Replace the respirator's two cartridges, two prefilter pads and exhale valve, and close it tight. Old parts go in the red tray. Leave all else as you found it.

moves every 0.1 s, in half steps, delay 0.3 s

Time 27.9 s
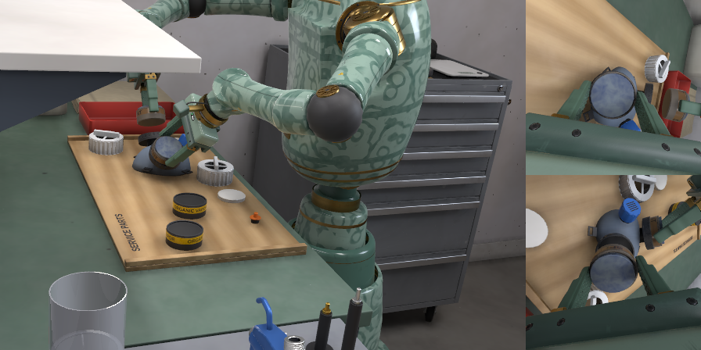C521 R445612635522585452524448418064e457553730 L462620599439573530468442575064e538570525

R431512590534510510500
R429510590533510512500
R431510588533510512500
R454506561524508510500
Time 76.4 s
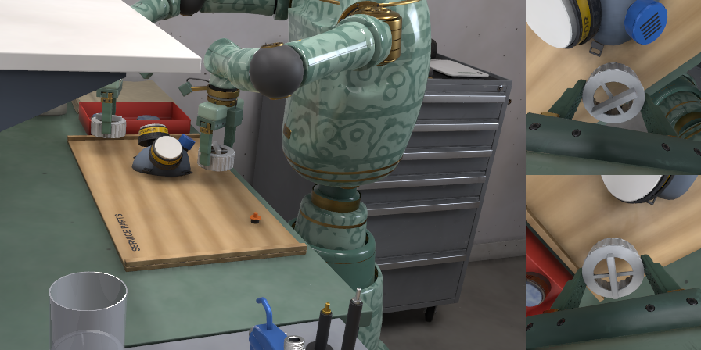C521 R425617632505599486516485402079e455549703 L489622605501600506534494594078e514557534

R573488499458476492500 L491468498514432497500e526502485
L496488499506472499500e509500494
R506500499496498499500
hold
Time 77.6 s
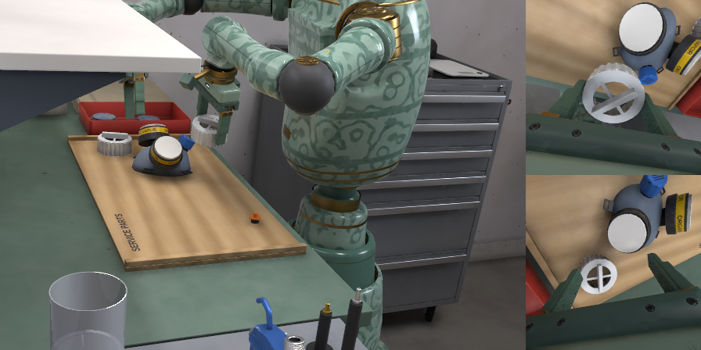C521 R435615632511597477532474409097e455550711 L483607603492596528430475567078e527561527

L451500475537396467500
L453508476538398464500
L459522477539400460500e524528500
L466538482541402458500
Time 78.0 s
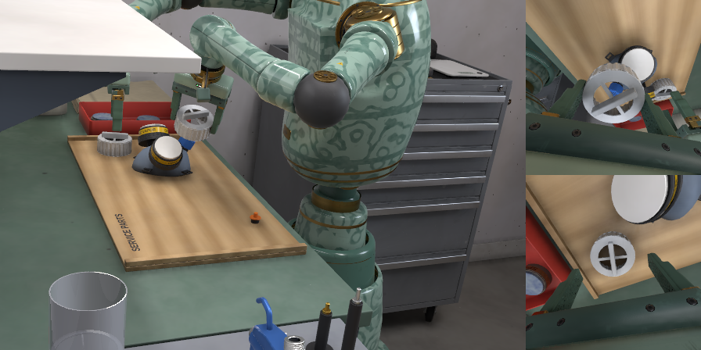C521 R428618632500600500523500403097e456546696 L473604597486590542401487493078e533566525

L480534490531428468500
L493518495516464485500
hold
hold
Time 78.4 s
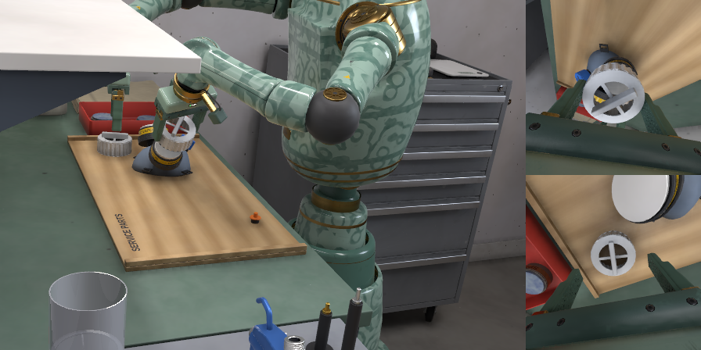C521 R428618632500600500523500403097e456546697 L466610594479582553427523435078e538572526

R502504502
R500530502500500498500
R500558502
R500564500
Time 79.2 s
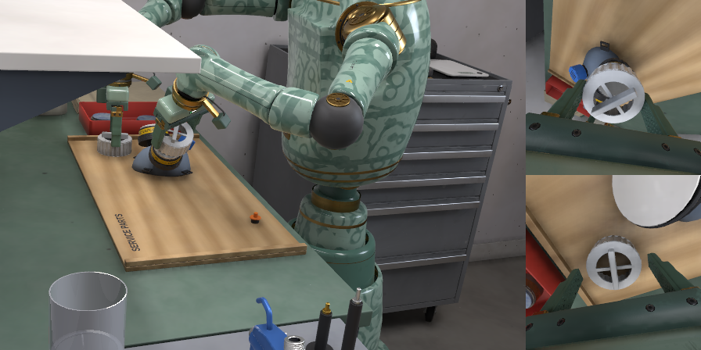C521 R428631632501600500523500403097e457554695 L466611593478582553430525433078e539573526

hold
R502498502500500500468
hold
hold
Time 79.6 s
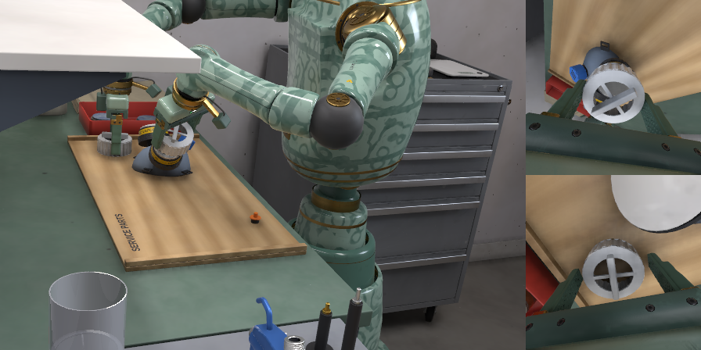C521 R428632632500600500523500403097e457555694 L466611593478582553430525433078e539573526

R500500500
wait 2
R500456500
R502412500496498499500
R511384496479492494500
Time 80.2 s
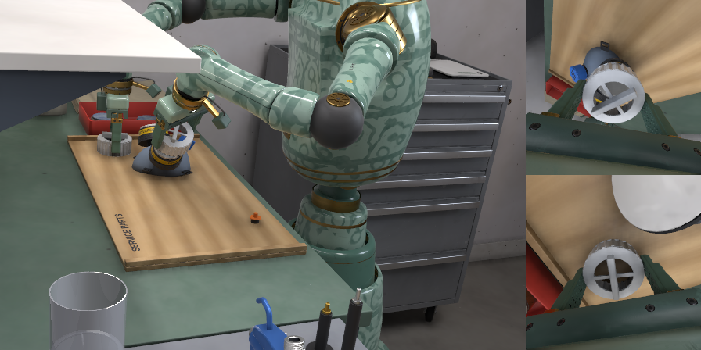C521 R428632632501600500523500403078e457555694 L466611593477582553430525433078e539573526

R527388493461484485500
R550406495450478481500
R573436497446476482500
R585488497444476484500
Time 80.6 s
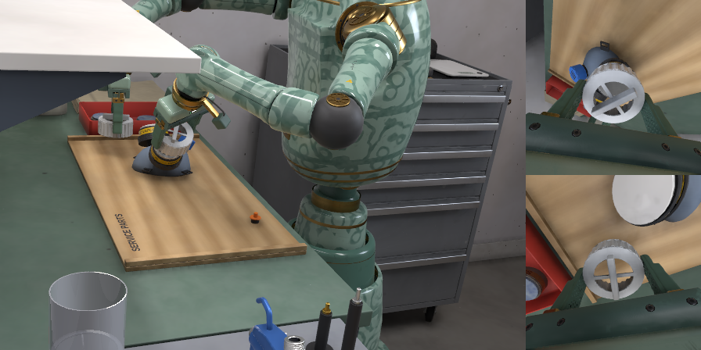C521 R429615632503599490527490404078e455545705 L466611593477581553430525433078e539573526

R581530497445478486500 L500498500
R551534499464486490500
R518514501
R506502499498500498500
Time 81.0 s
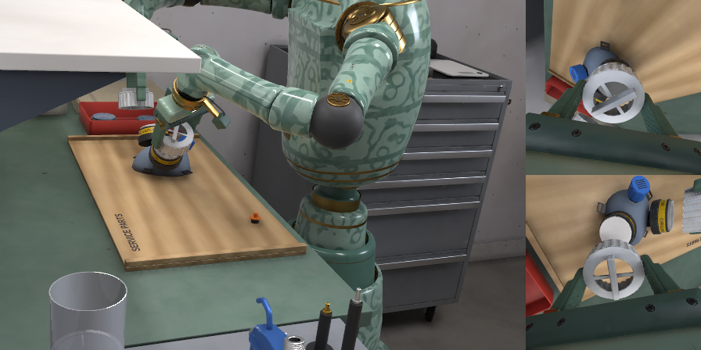C521 R444606631519588456539452421078e456555726 L466611593477582553430525433078e539573526

hold
hold
hold
hold
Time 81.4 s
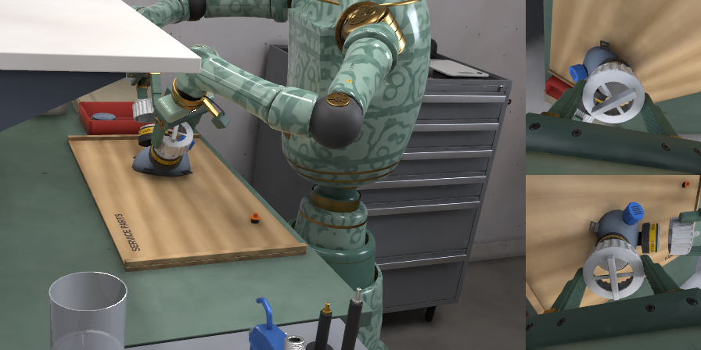C521 R448609631523582447540443429078e457559729 L465611593477582553430525433078e539573526

R505512493 L498512509500500498500
R510526488 L491524518
R513538481 L488536525
R514540475500502500500 L488538525500502502500
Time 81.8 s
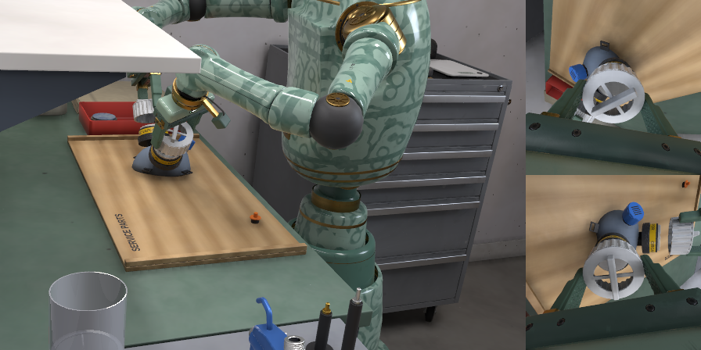C521 R448609631523582447540443429078e457559728 L465611593478582553430525433078e538573526

R510530480503510495500 L493530520497510507500
R506518487504518489500 L496520513494518511500
R505510493506522487500 L498512511495522515500
R505510493506522487500 L498510509495522515500
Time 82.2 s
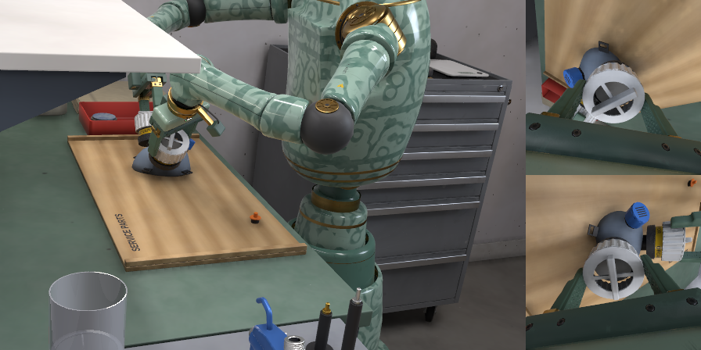C521 R451617626523582447539443428078e457563724 L463618598478582554430525434078e535578529

R503506495504514491500 L499506504496514509500
hold
hold
R502502498510538476500 L501504504488538525500
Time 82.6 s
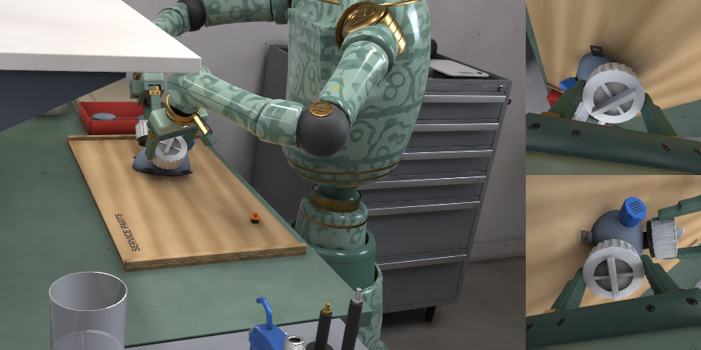C521 R451619625523582447522443421078e457565723 L462621600479582554418515445078e534578530

R502502498520576452500 L501504504479574549500
R502502498526592440500 L501504504474590560500
R502502498526594440500 L501504504475592562500
R502502498526594440500 L501504504473594562500
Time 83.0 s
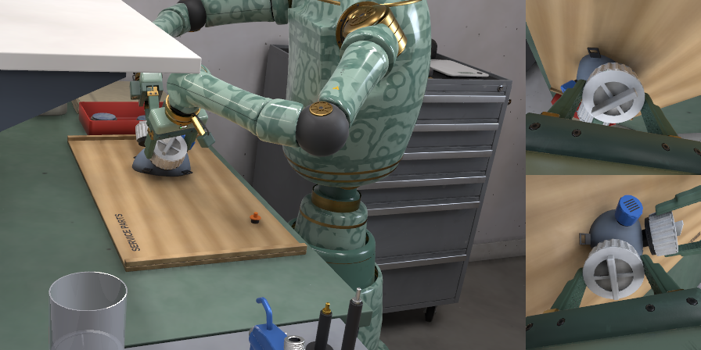C521 R451619625523582447500446416078e457565723 L462621600479582554408503460078e534577529

R502502498526594440500 L501504504473594562500
R500502498526594440500 L501504504475594562500
R500502498526594440500 L501504504475592562500
R500502498526596440500 L501504504475594562500
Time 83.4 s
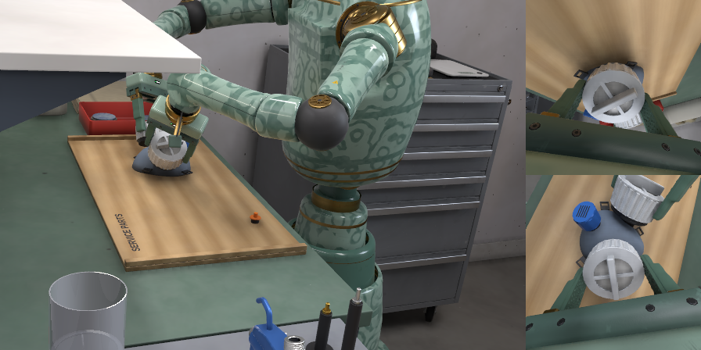C521 R451619624523582448429477433078e458567722 L463621600479582553413460527078e533574528

R500504498526596440500e506520499 L501504504475594562500
R500504500526594442500 L501504504474594560500
R500504500526594442500 L501504504474594560500
R502504500526594442500 L501502504474594560500e495484497
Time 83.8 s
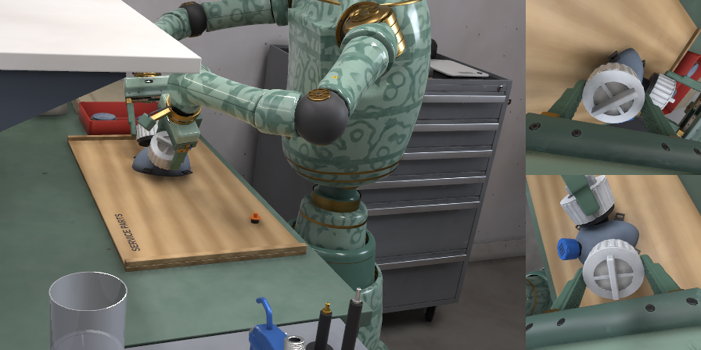C521 R451619624523582448403523493078e458570722 L463621600479582553472443577078e532571527

R502504500528596442500 L501502504474594560500
R502504500528594442500 L500502502474594560500
R502504500528594440500 L500502502474594560500
R502504500528594442500 L501502504474594560500
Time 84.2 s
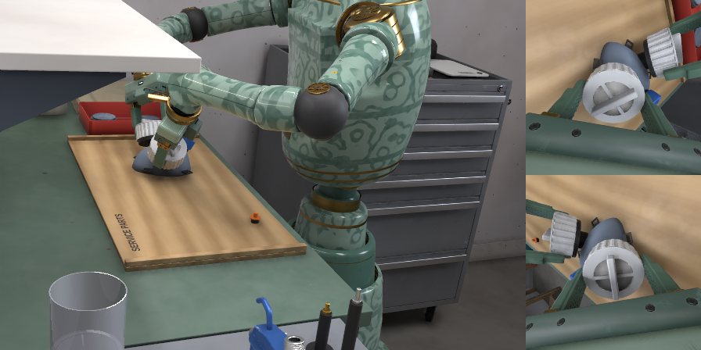C521 R451619624523582447439554557078e459573722 L463621600478582553550463579078e532568527

R502504500528594440500 L499502504474594560500
R502504500528594440500 L499502504474594560500
R502504500528594440500 L499502504472594560500
R502504500528592440500 L501502504472594560500
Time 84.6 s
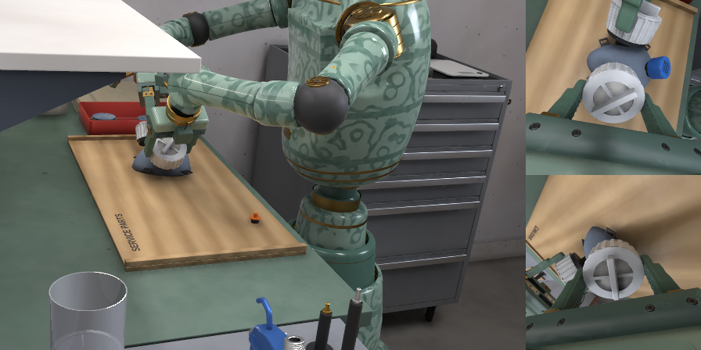C521 R451620625523582447523548584078e461576722 L463621599478582553597512522078e532567526

R502504500528594440500 L501502504472594560500
R504504497528594440500 L501502504472594560500
R504504497528592440500 L501502504472594560500
R504504497528594440500 L501502504472594560500
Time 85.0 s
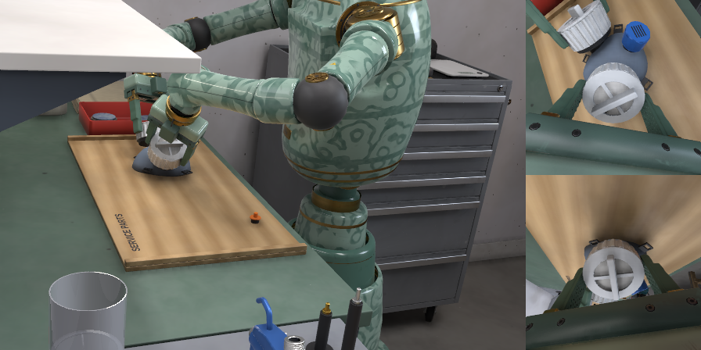C521 R451620625523582447580515558078e462580722 L462621600478582553580547462078e531565526

R504504497524586443500 L501502504476586555500
R502502498516556465500 L500500502484554535500
R502502498508522486517 L500500502492522514516
R502504498
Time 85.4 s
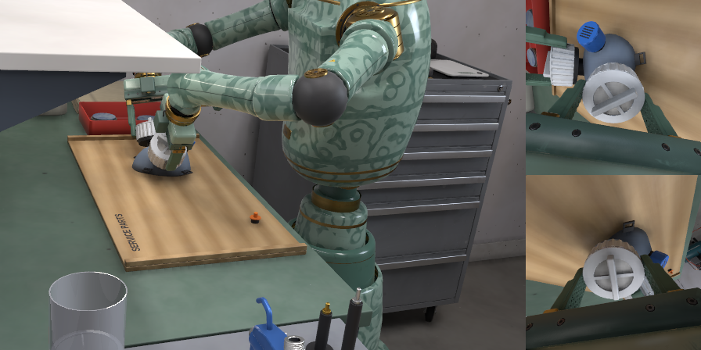C521 R451620625523582447595470494078e464584721 L462621600478581554513557419078e530563526

L500502502
hold
hold
hold
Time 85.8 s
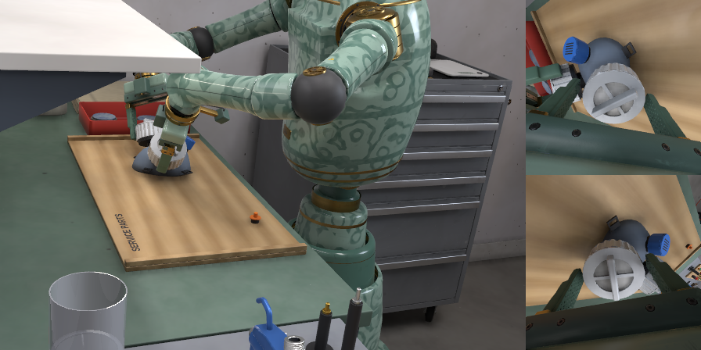C521 R451620624523582447589460477095e464584720 L462621600478582554494554416094e530563526

hold
R500500500488460525500 L500498500512460475500e498496500
R500500500479420549500 L500498500521420449500
R498498502472404560500 L502500500527404438500
R498498502473404562500 L502502500527402436500
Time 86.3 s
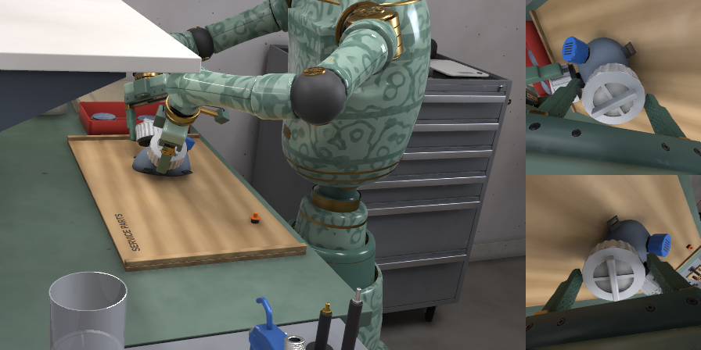C521 R451620624523582448590462479095e464584721 L462621600478582554497554416094e530563526

R500498500473404562500 L502500500527402438500
R500498498473402564500 L502500500527402438500
R500500500473402564500 L502500500527402438500
R500498500473402562500 L502500500527402438500
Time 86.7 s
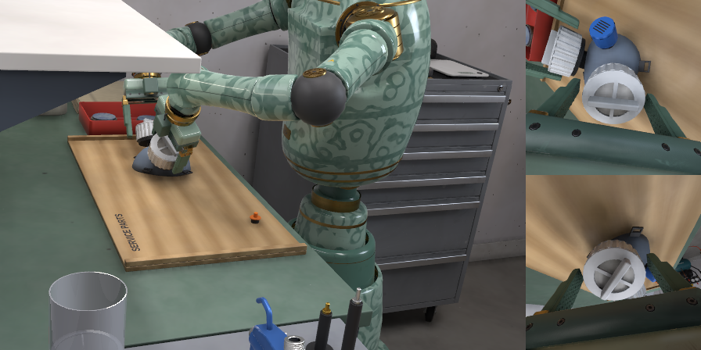C521 R451620624523582447588505547095e462579722 L462621600478582553571551451094e530565526

R500498500473402562500 L502500502527402436500
R500498498475402562500 L502500502527402438500
R502498498473402564500 L502498502527402438500
R502498500473404562500 L502498502527402438500e502506500
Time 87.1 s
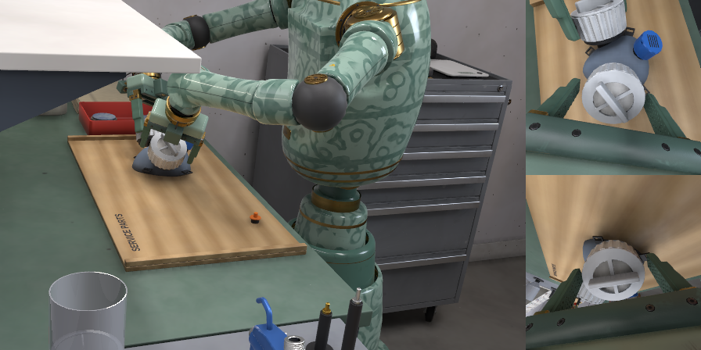C521 R451620624523582448526547585095e460575722 L463622600478582553597513520094e531567526

R502498502473404562500 L500498502527402438500
R502498500473402562500 L500500502527402436500
R502498500473402562500 L502500502527402436500
R502498500473402562500 L500498500527400438500
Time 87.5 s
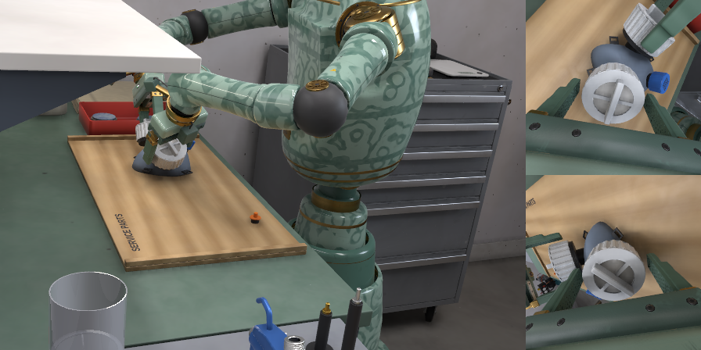C521 R451620624523582448446555563095e459572722 L463621600478582553556466576094e532569527

R502498502473402564500 L500498500527402438500
R502500502475404562500 L500498502527402438500
R500500500475404562500 L500500502527402438500
R502500500476408557500 L500500500526408442500
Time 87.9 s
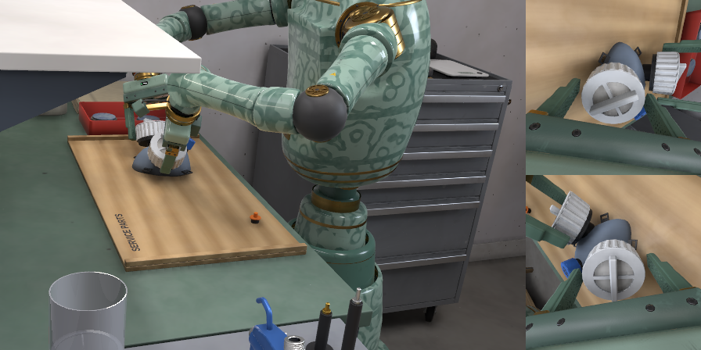C521 R451620624523582447403525498095e458569722 L463621600478582553474443578094e532572527

R502498500483440538500 L500498500517442462500
R500498502492478514470 L502498500505478485471
R500500502
L500500502
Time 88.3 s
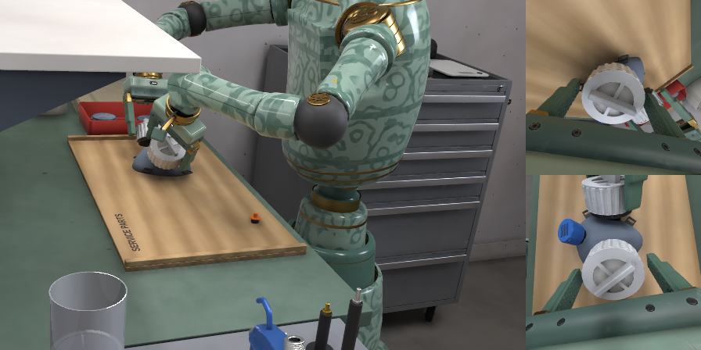C521 R451620624523582448425481437095e458567722 L462621600478582554414458529094e533575528

hold
R500500500503506495500 L500500502499508504500
R500500500510536478500 L500500502490538524500e497488496
R500500500518568456500 L502500502480570544500
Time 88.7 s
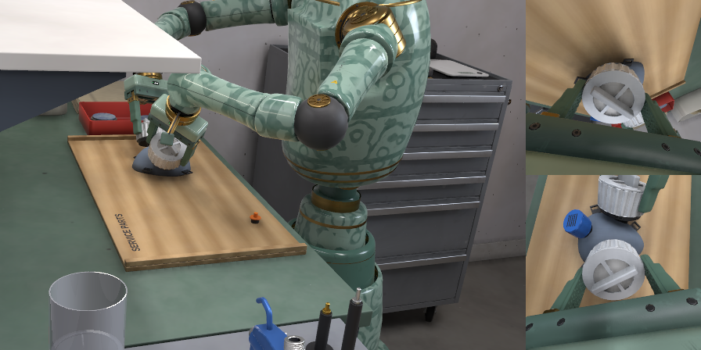C521 R451620624523582447428478434078e458567722 L463621600479582553412460525078e533575528

R500500500524586445500 L500500502476586555500
R500500500526590442500 L502500500476588557500
R500500500524590445500 L500500500476588557500
R500500500524590445500 L500500500474590558500
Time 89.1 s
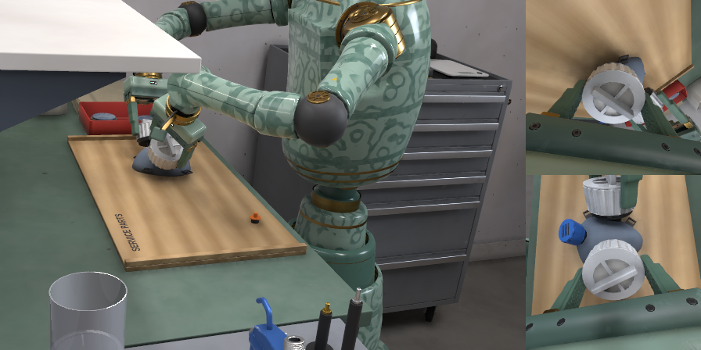C521 R451620624523582447408501461078e458569722 L463621600479582553436447556078e532572528

R500500500526590442500 L500500500474590558500
R500500498524590443500 L500500500476590557500
R500500498524590443500 L500500500474590558500
R500502498526590442500 L500500500474590558500
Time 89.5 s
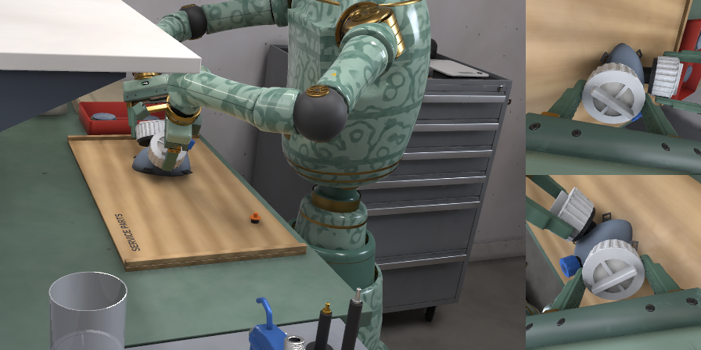C521 R451620624523582448412541526078e459571722 L463621600479582553507447585078e532570527

R500502500524588445500 L500500500476590557500
R500502500524590445500 L500500500474590558500
R500502500526590444500 L500500500474590558500
R502502500526590444500 L500500500476590557500
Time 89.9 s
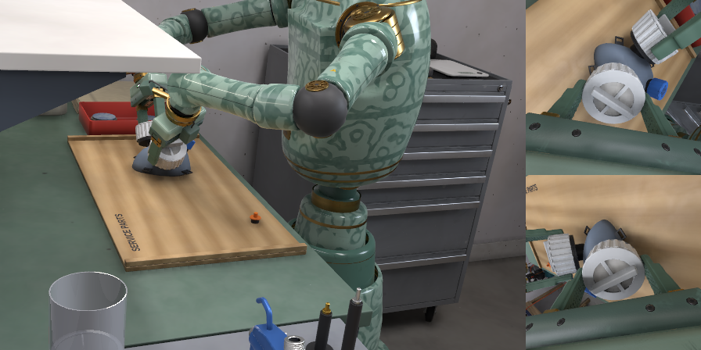C521 R451620624523582448469557576078e460574722 L463622600478582553574479564078e532568527

R502502500526590442500 L500500502474590558500e494484499
R502502500526590442500e509524496 L500500502474590558500
R502502500526590444500 L500500502474590558500
R502502500526590444500 L500500502474588556500
